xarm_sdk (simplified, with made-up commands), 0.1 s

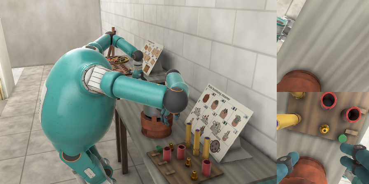R 393 -205 182, -1 0 -100, -92 -38 1, 64, tips 0 -47 146, 12 34 147, -12 35 147. L 363 245 191, 0 2 -100, 87 50 1, 126, tips 0 95 132, 12 -93 134, -12 -93 134. Base. Camera -86 -1190 769, 28 89 -37, 95 -30 -2
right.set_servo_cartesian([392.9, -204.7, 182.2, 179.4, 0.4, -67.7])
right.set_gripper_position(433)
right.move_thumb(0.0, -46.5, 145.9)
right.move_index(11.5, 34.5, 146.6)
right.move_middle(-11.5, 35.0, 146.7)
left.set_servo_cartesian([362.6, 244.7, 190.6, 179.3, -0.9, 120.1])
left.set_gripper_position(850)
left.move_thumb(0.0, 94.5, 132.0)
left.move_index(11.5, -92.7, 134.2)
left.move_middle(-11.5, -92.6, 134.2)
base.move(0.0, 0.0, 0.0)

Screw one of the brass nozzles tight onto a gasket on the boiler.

right.set_servo_cartesian([394.2, -218.3, 135.6, 179.5, 0.1, -65.0])
right.set_gripper_position(320)
right.move_thumb(0.0, -37.6, 145.9)
right.move_index(11.5, 26.6, 146.5)
right.move_middle(-11.5, 26.5, 146.7)
left.set_servo_cartesian([363.0, 244.7, 190.4, 179.3, -0.9, 120.1])
left.move_thumb(0.0, 95.2, 131.4)
left.move_index(11.5, -93.5, 134.1)
left.move_middle(-11.5, -93.6, 134.0)
base.move(0.0, -0.2, 0.0)
